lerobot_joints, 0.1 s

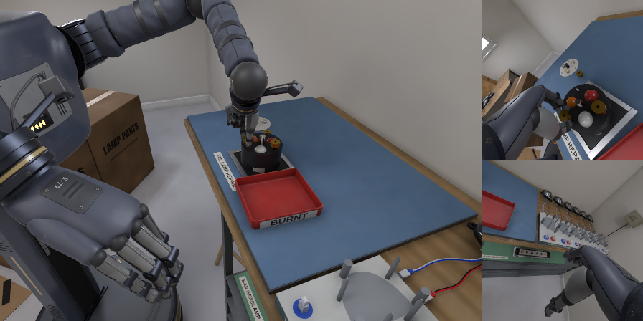R joints 69 70 -45 136 70 -95 58, 430 -262 208, 0 0 -100, 100 0 0, 96, tips 15 -12 123, 21 106 124, 4 106 125, -13 107 122, -28 104 102. L joints 111 23 -120 94 101 -104 169, 503 197 106, 0 0 -100, 28 -96 0, 16, tips 16 -30 124, 24 -61 125, 6 -61 125, -10 -43 56, -22 -42 51. Torso joints 692. Base. Camera 595 -430 497, -14 79 -59, 98 18 1
{"right_j1.pos": 68.9, "right_j2.pos": 69.7, "right_j3.pos": -44.7, "right_j4.pos": 136.2, "right_j5.pos": 70.2, "right_j6.pos": -94.9, "right_j7.pos": 58.1, "right_grip.pos": 100, "right_thumb_x.pos": 15.0, "right_thumb_y.pos": -12.0, "right_thumb_z.pos": 123.1, "right_index_x.pos": 21.1, "right_index_y.pos": 105.7, "right_index_z.pos": 124.2, "right_middle_x.pos": 4.0, "right_middle_y.pos": 106.3, "right_middle_z.pos": 125.3, "right_ring_x.pos": -12.5, "right_ring_y.pos": 106.7, "right_ring_z.pos": 121.6, "right_little_x.pos": -28.1, "right_little_y.pos": 104.4, "right_little_z.pos": 102.2, "left_j1.pos": 110.6, "left_j2.pos": 23.2, "left_j3.pos": -120.4, "left_j4.pos": 93.8, "left_j5.pos": 101.4, "left_j6.pos": -104.2, "left_j7.pos": 168.8, "left_grip.pos": 16, "left_thumb_x.pos": 16.3, "left_thumb_y.pos": -30.2, "left_thumb_z.pos": 123.8, "left_index_x.pos": 24.4, "left_index_y.pos": -61.1, "left_index_z.pos": 125.4, "left_middle_x.pos": 5.9, "left_middle_y.pos": -60.7, "left_middle_z.pos": 124.5, "left_ring_x.pos": -9.9, "left_ring_y.pos": -43.0, "left_ring_z.pos": 55.9, "left_little_x.pos": -21.7, "left_little_y.pos": -41.6, "left_little_z.pos": 51.0, "t1.pos": 691.6, "forward.pos": 0.0, "left.pos": 0.0, "turn_left.pos": 0.0}

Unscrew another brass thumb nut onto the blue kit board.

{"right_j1.pos": 68.9, "right_j2.pos": 69.7, "right_j3.pos": -44.7, "right_j4.pos": 136.2, "right_j5.pos": 70.2, "right_j6.pos": -94.9, "right_j7.pos": 58.1, "right_grip.pos": 100, "right_thumb_x.pos": 14.9, "right_thumb_y.pos": -12.0, "right_thumb_z.pos": 123.1, "right_index_x.pos": 21.1, "right_index_y.pos": 105.6, "right_index_z.pos": 124.3, "right_middle_x.pos": 3.9, "right_middle_y.pos": 106.3, "right_middle_z.pos": 125.3, "right_ring_x.pos": -12.6, "right_ring_y.pos": 106.7, "right_ring_z.pos": 121.6, "right_little_x.pos": -28.2, "right_little_y.pos": 104.3, "right_little_z.pos": 102.2, "left_j1.pos": 110.6, "left_j2.pos": 23.3, "left_j3.pos": -120.1, "left_j4.pos": 93.9, "left_j5.pos": 101.7, "left_j6.pos": -104.2, "left_j7.pos": 168.7, "left_grip.pos": 1, "left_thumb_x.pos": 19.1, "left_thumb_y.pos": -46.3, "left_thumb_z.pos": 118.6, "left_index_x.pos": 22.5, "left_index_y.pos": -50.4, "left_index_z.pos": 121.8, "left_middle_x.pos": 5.9, "left_middle_y.pos": -55.7, "left_middle_z.pos": 123.5, "left_ring_x.pos": -10.1, "left_ring_y.pos": -43.2, "left_ring_z.pos": 55.8, "left_little_x.pos": -21.3, "left_little_y.pos": -41.5, "left_little_z.pos": 51.0, "t1.pos": 691.7, "forward.pos": 0.0, "left.pos": 0.0, "turn_left.pos": 0.0}
